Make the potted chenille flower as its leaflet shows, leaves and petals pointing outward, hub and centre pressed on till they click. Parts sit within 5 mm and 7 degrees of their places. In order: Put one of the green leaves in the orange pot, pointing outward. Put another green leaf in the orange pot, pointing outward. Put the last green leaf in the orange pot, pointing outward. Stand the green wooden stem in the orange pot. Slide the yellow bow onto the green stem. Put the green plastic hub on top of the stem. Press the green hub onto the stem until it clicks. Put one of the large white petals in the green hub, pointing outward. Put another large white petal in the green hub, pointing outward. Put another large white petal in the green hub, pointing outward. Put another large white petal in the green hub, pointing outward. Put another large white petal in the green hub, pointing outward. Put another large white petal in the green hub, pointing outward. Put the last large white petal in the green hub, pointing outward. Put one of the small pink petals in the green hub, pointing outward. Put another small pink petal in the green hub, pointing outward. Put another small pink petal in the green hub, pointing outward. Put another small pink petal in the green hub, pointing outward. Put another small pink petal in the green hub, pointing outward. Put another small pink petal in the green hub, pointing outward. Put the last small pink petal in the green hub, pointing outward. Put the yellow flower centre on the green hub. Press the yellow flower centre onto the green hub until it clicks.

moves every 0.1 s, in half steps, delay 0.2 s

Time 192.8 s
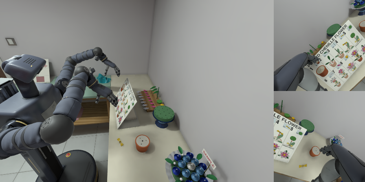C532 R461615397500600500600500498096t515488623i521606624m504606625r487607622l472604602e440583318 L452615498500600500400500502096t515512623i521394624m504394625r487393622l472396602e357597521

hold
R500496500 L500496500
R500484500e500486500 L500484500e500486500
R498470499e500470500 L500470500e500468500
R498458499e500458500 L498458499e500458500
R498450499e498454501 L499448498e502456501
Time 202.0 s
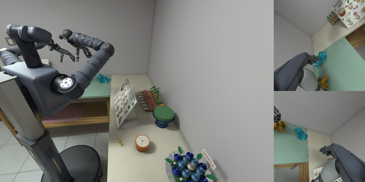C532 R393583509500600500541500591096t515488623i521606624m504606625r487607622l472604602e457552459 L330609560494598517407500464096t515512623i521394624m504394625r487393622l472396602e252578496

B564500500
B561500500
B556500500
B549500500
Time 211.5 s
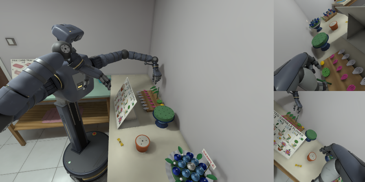C532 R452582383501600500594499533096t515488623i521606624m504606625r487607622l472604602e391573316 L554644524499600497475503597025t515484625i515430625m506457574r490460566l479461559e475587559

R493508493500482500500 L522574538506502479500
L516562519503500488500l500500499
L509536505
hold
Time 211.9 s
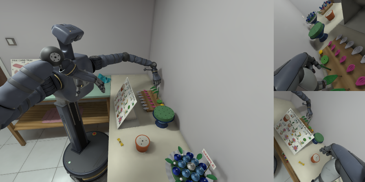C532 R447584378501600500584499554096t515488623i521606624m504606625r487607622l472604602e383579313 L560662535513599500478503598022t515479625i515428625m506456574r490460566l479461560e477593558

hold
hold
hold
hold
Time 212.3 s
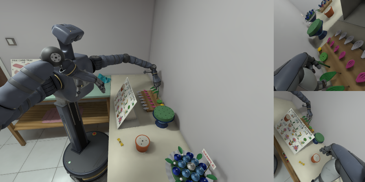C532 R447584378500600500584500554096t515488623i521606624m504606625r487607622l472604602e383579313 L561666536516599500478503598021t515479625i515428625m506457574r490460566l478461559e478595556

L502522498502500498500
L502544496
L504550498e509534485
L506546499e510538483
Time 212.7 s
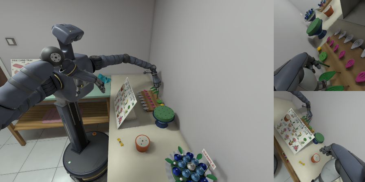C532 R447584378500600500584500554096t515488623i521606624m504606625r487607622l472604602e383579313 L562669536517599501478503598021t515479625i515428625m506457574r490460566l478461559e478596556

L506540499e508528481
L504528500e505524487
L502514500500500498500e502514496
hold
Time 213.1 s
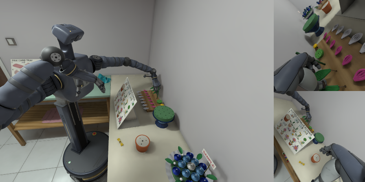C532 R447584378500600500584500554096t515488623i521606624m504606625r487607622l472604602e383579313 L563679535517599501478503598021t515479625i515428625m506457574r490460566l478461559e480603552

hold
hold
Lt500495500i500504500
Lt500494500i500505500
Li500505500
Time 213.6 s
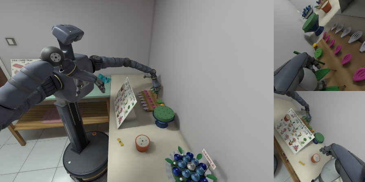C532 R447584378500600500584500554096t515488623i521606624m504606625r487607622l472604602e383579313 L563680535517598501478503598021t515479625i515428625m506457574r490460566l478461559e481604552

Lt500495500i500505500
Lt500495500i500505500
Lt499500500i500501500
Lt500498499i501503499m500500499r500500499
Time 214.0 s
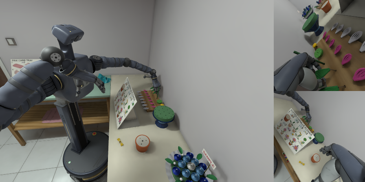C532 R447584378500600500584500554096t515488623i521606624m504606625r487607622l472604602e383579313 L563680535517598501478503598013t515473625i515433626m506457574r490460566l478461559e481604552

Lm500500498r500500497l501500498
Lt500495499i500505499m500500497
hold
Lm500500498r500499499l500500499
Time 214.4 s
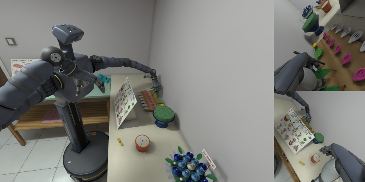C532 R447584378500600500584500554096t515488623i521606624m504606625r487607622l472604602e383579313 L563680535517598501478503598012t515472624i516434625m506457573r490460565l479461558e481604552

Lr500499499
L500494500t501496499
L500486500
L500480500
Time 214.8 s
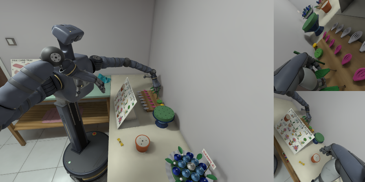C532 R447584378500600500584500554096t515488623i521606624m504606625r487607622l472604602e383579313 L563680535517599501478503598011t515472625i515435625m506457571r490459563l479461557e481604552

L498476500
L492472499498506500500
L484464498494514501500
L475448492490522499500
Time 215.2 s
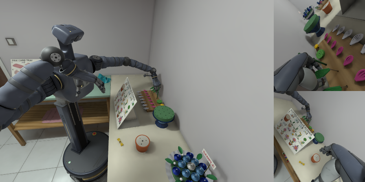C532 R447584378500600500584500554096t515488623i521606624m504606625r487607622l472604602e383579313 L563675535517598501479503598011t515471624i515435625m506457570r490459563l479461557e480602554

L468428483486530499500
L472418465486532499500
L483416445486530499500
L499426428488524501500
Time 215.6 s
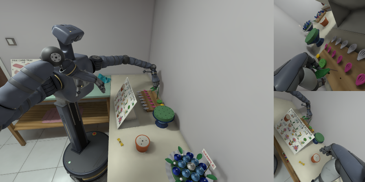C532 R447584378500600500584500554096t515488623i521606624m504606625r487607622l472604602e383579313 L557663532517598489497511599010t516471624i515435625m506457570r490459563l479461557e477599557

L516442414492514501500
L525456405496508502500
L524464401
L520472398
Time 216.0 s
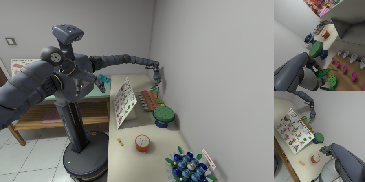C532 R447584378500600500584500554096t515488623i521606624m504606625r487607622l472604602e383579313 L557649518515597480511518598010t516471624i515435625m506457570r490459563l479461557e479596555

L516478396500500500500e525492465
L510480395e525488465
L505482393502500502500e524488461
L501486391e524492459
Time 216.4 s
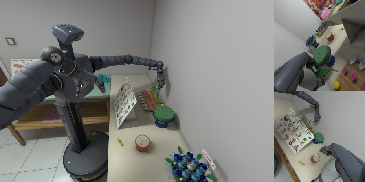C532 R447584378500600500584500554096t515488623i521606624m504606625r487607622l472604602e383579313 L562642493514597480513519597010t516471624i515436625m506457570r490459563l479461557e486595547

L497490392502498502500e526492457
L495490394502498504500
L491492392502498504500
L491494392502498502500
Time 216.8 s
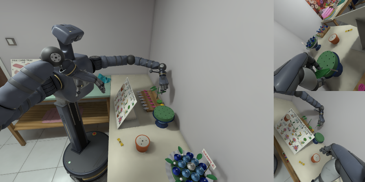C532 R447584378500600500584500554096t515488623i521606624m504606625r487607622l472604602e383579313 L562639472512598482512517598010t516471624i515436625m506457570r490459563l479461557e492592537

L489494393502498502500e522492442
L487496393e520488440
L485500393500496502500
L482504395500494500500
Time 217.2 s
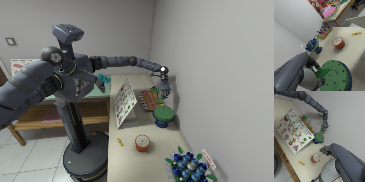C532 R447584378500600500584500554096t515488623i521606624m504606625r487607622l472604602e383579313 L560638446510598484510515598010t516471624i515436625m506457570r490459563l479461557e497591525

L478506396498494498500
L472516398494492497500e508500455
L464524401491490495500
L457532410491486491500
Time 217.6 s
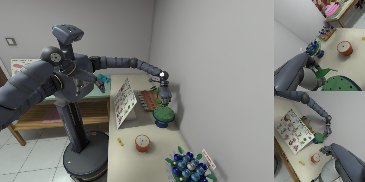C532 R447584378500600500584500554096t515488623i521606624m504606625r487607622l472604602e383579313 L556639422510598484506516599010t516471624i515436625m506457570r490459563l479461557e501591512

L450542417491484487500
Re500500500 L444542417499484486500e502466458
L441540413509484489500e500438418
L445532411520486494500e489428387
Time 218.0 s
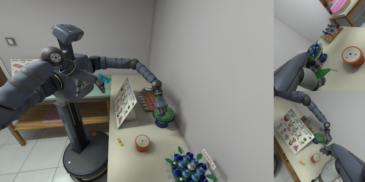C532 R447584378500600500584500554096t515488623i521606624m504606625r487607622l472604602e383579313 L546647402519596480497521598010t516471624i515436625m506457570r490459563l479461557e501591505

L447528411528488497500e479454371
L463530433524490498500e481496407
L483540470512494499500e493534454
L498532496e501534490
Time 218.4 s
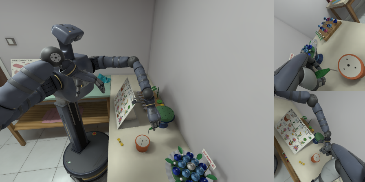C532 R447584377500600500584500554096t515488623i521606624m504606625r487607622l472604602e383579313 L534654384525597497489506599010t516471624i515436625m506457570r490459563l479461557e499579483

L500516504e502516498
L500502502
hold
hold
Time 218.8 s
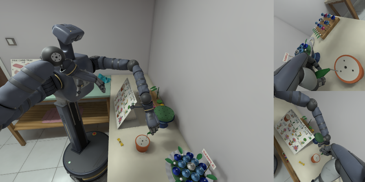C532 R447584378500600500584500554096t515488623i521606624m504606625r487607622l472604602e383579313 L534660382525597501487503599010t516471624i515436625m506457570r490459563l479461557e498584477

hold
L500508504498500498500
L499518506494498497500e503510512
L498518502e503516508
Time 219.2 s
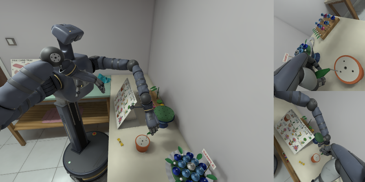C532 R447584378500600500584500554096t515488623i521606624m504606625r487607622l472604602e383579313 L533660382525597500487503599010t516471624i515436625m506457570r490459563l479461557e498584477

L498514500e502520504
L498510498
L500510500
L500508502
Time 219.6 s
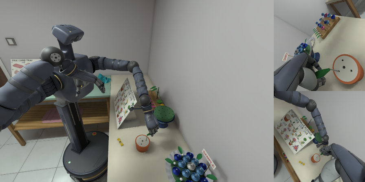C532 R447584378500600500584500554096t515488623i521606624m504606625r487607622l472604602e383579313 L533664382526596498486506599010t516471624i515436625m506457570r490459563l479461557e499587478

L500510502
L500510500
L500508500
L500504500
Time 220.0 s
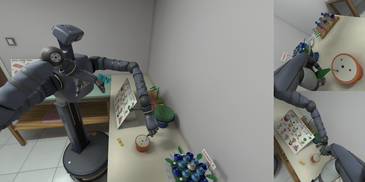C532 R447584378500600500584500554096t515488623i521606624m504606625r487607622l472604602e383579313 L533666383526596498486506599010t516471624i515436625m506457570r490459563l479461557e499589478

hold
hold
L498510500
L500520500
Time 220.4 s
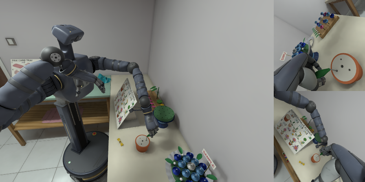C532 R447584378500600500584500554096t515488623i521606624m504606625r487607622l472604602e383579313 L533666382526596498486506599010t516471624i515436625m506457570r490459563l479461557e499590478

L500526500
L500526500
L498524500
L500516500
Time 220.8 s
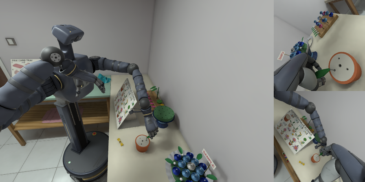C532 R447584378500600500584500554096t515488623i521606624m504606625r487607622l472604602e383579313 L533671382526596498486506599010t516471624i515436625m506457570r490459563l479461557e499592477

L500508500
hold
hold
Lt499498500i500502500
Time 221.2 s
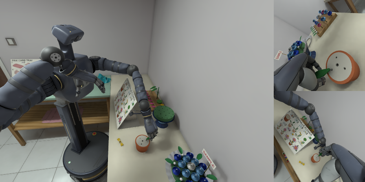C532 R447584378500600500584500554096t515488623i521606624m504606625r487607622l472604602e383579313 L533674382526596498486506599010t516471624i515436625m506457570r490459563l479461557e498595477

Lt500499500i500501500
Lt500501500i500499500
Lt500502500i500498500
Lt500504500i500496500
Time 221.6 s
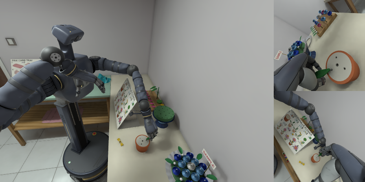C532 R447584378500600500584500554096t515488623i521606624m504606625r487607622l472604602e383579313 L533674382526596498486506599010t515471624i515436626m506457570r490459563l479461557e498595477

Lt500505500i500495500
Lt500505500i500495500m500500502r500500501l500500501
Lr500500502l500500502
Li500498500m500500502
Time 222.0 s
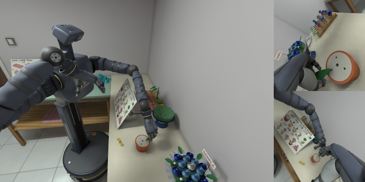C532 R447584378500600500584500554096t515488623i521606624m504606625r487607622l472604602e383579313 L533674382526596498486506599017t515476624i515431626m506457570r490459563l479461557e498595477

Lm500500502r500500502
L500498502r500501501l500500501
L498486502
L496472500m500500501
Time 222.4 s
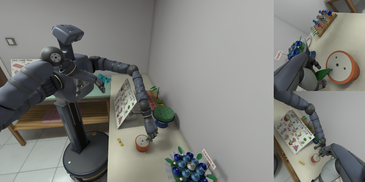C532 R447584378500600500584500554096t515488623i521606624m504606625r487607622l472604602e383579313 L533674382526596498486506599020t515478624i515428626m506457573r490459565l479461559e498595477

L496464502e503472508
L499458508498502502500e506472516
Re502502500 L508444521494502505500e510472535
L518430536491504509500
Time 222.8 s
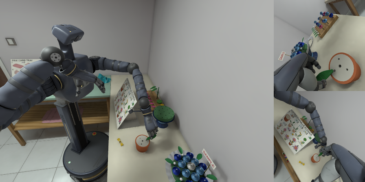C532 R447584378500600500584500554096t515488623i521606624m504606625r487607622l472604602e383579313 L532668383526596498486506599020t515478624i515428626m506457574r490460566l478461559e499591478

L525424554489504511500
L535426569491504509500
L540438580493504509500
L543452586495504509500e500508578
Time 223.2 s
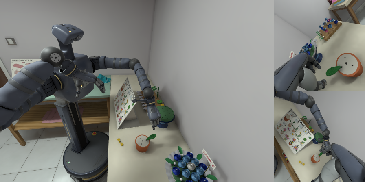C532 R447584378500600500584500554096t515488623i521606624m504606625r487607622l472604602e384580313 L537653392520597491488512599020t515478624i515428626m506457574r490460566l478461559e501586490

L545470592497504506500e497508571
L549480594
L550490596500502502500
L546498598502502502500
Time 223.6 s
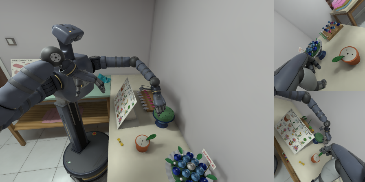C532 R447584378500600500584500554096t515488623i521606624m504606625r487607622l472604602e384580313 L546643411515598487490515598020t515478624i515428626m506457574r490460566l478461559e501587508

L544500598502502500500e487510554
L542500600500502498500e485510552
L538496601500500496500e485510552
L534496603499500494500e481506554
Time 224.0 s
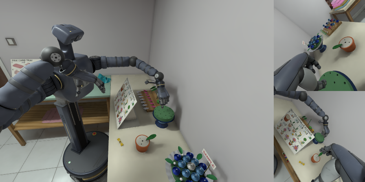C532 R447584378500600500584500554096t515488623i521606624m504606625r487607622l472604602e384580313 L556643432515598487492514599020t515478624i515428626m506457574r490460566l478461559e499591521

L528496604497500494500e475510557
L526494604497498492500e473508557
L523496606497498490500e473504555
L519496607495500490500
